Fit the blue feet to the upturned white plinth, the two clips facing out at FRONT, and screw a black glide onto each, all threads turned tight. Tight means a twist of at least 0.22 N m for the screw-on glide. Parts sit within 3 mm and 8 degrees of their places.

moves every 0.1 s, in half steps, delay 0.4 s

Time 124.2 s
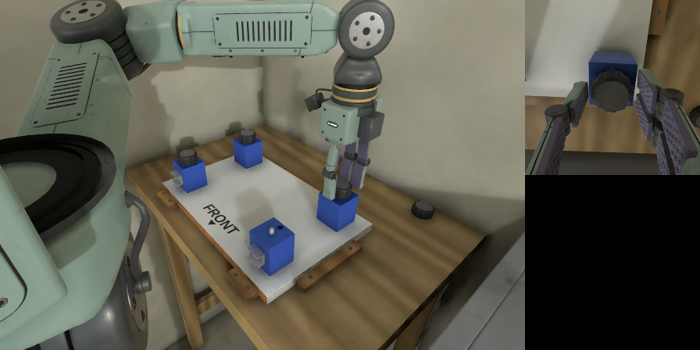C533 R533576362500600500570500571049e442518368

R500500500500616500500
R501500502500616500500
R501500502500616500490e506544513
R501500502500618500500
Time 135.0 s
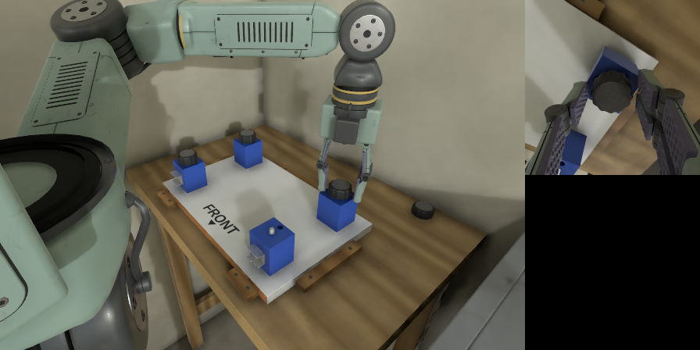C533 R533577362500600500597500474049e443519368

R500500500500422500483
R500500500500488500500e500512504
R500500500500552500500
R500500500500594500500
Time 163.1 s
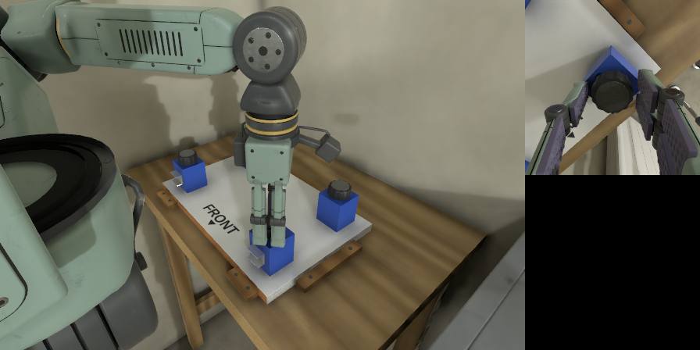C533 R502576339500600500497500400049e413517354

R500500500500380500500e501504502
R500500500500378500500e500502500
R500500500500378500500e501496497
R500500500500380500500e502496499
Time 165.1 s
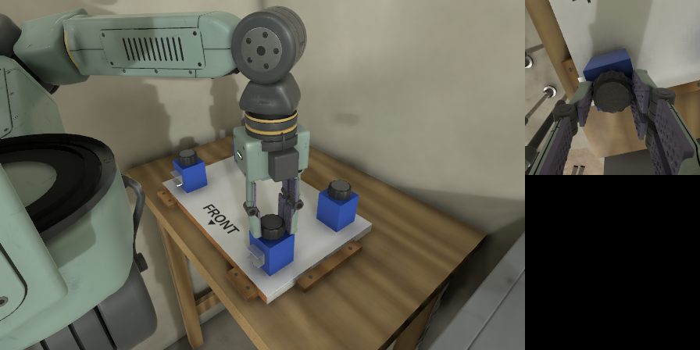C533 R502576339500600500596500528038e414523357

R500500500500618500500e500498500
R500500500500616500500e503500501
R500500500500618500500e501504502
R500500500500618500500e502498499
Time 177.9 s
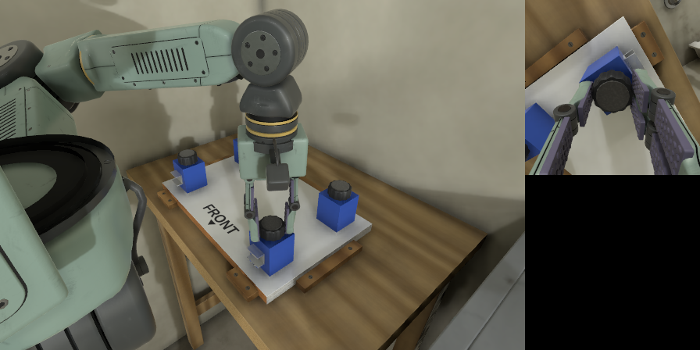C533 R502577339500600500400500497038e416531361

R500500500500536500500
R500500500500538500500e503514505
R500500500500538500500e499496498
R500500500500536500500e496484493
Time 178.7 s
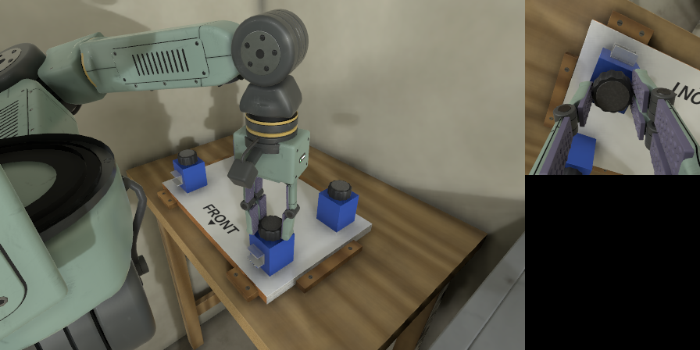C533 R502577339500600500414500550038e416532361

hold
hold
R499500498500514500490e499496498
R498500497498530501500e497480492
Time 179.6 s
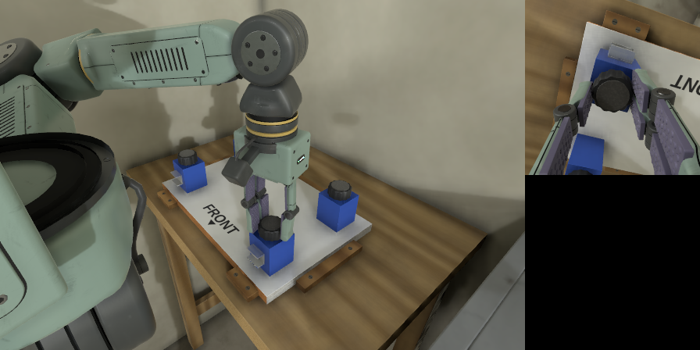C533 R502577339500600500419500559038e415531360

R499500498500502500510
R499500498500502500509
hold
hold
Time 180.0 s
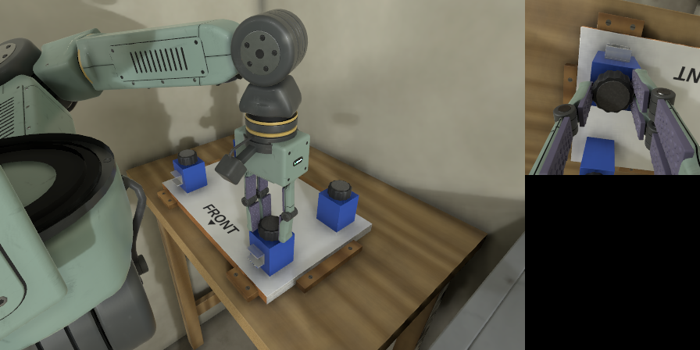C533 R502577338500600500426500567038e415531360

R500498500498502501540
R500492500500500500540
R500480500500500500540
R500452500501500502538
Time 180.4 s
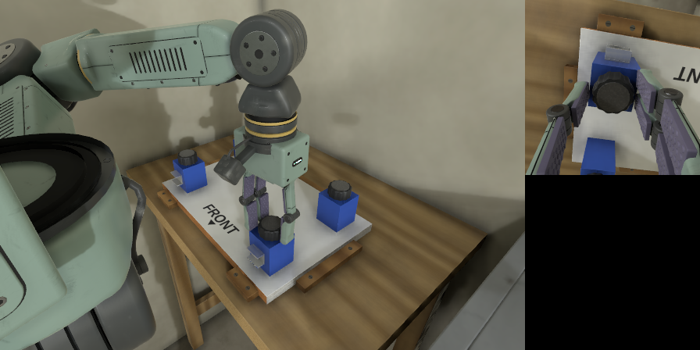C533 R502577338500600500427500568047e415531360

R501428502
R501418502500500500500
R500424500
R500444500
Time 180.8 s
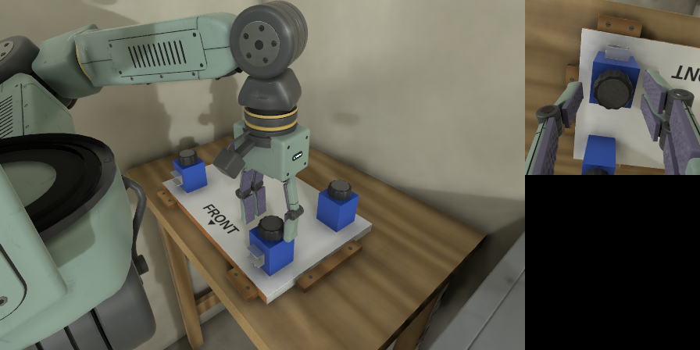C533 R502574338500600500427500568064e415530360

R500468500
R500486500
hold
hold
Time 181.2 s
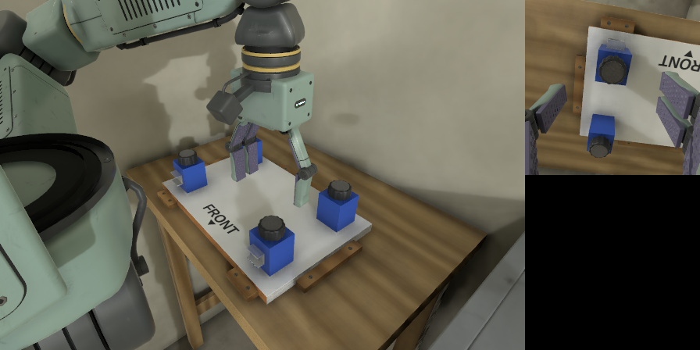C533 R502557338500600500427500568090e418523359

hold
hold
hold
hold
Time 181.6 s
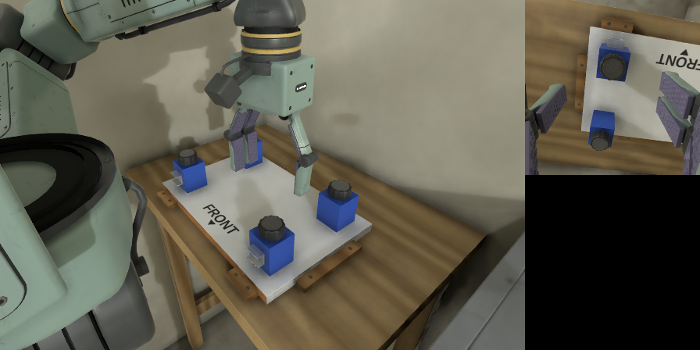C533 R502555338500600500427500568090e418521359

hold
hold
hold
hold
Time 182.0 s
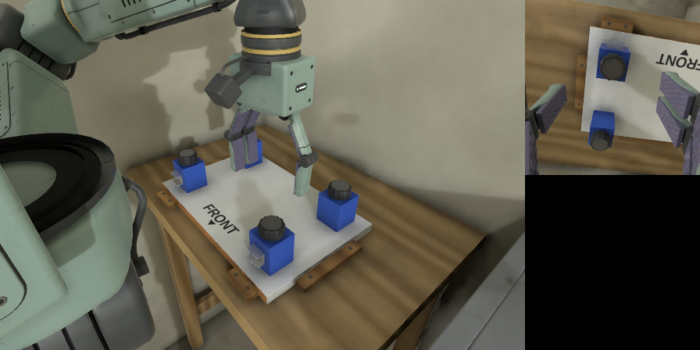C533 R502555338500600500427500568090e418521359

hold
hold
hold
hold
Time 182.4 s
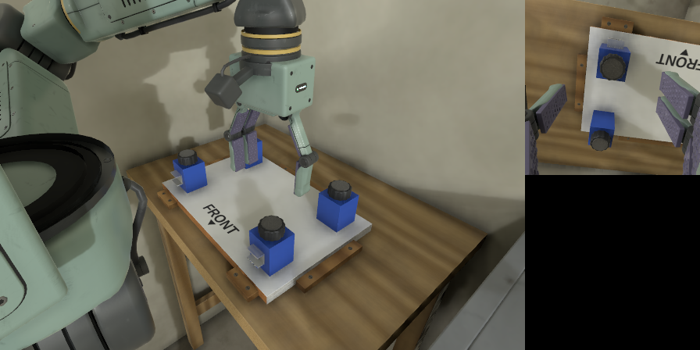C533 R502555338500600500427500568090e418521359

done
